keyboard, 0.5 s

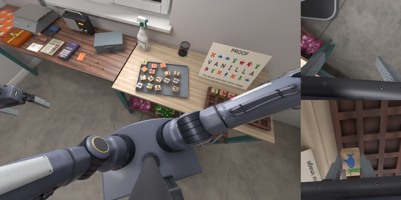R 648 634 292, 0 100 0, -37 0 -93, 36. L -478 414 146, 0 100 0, -97 0 -25, 110. Base. Head -14 66. Camera 709, 0 91 41, 100 0 0

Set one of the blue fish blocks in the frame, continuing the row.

R> d3 f6 s1 x7
